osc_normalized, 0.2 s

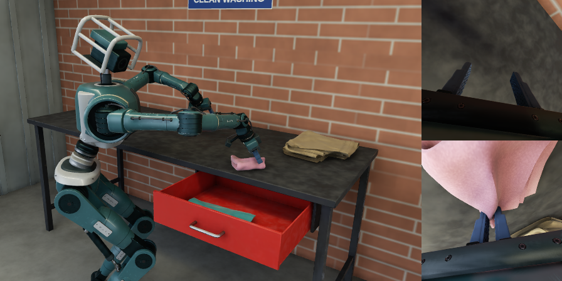R 661 -144 839, 50 12 -86, -1 99 13, 11. L 513 344 911, 47 40 -79, 86 -42 30, 70. Base. Camera 172 -1599 1377, 18 94 -29, 98 -18 3

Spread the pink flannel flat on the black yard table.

[0.077, -0.048, -0.014, -0.055, 0.005, 0.003, 0.88, 0.000, 0.000, 0.000, 0.000, 0.000, 0.000, -0.26, 0.000, 0.000, 0.000]
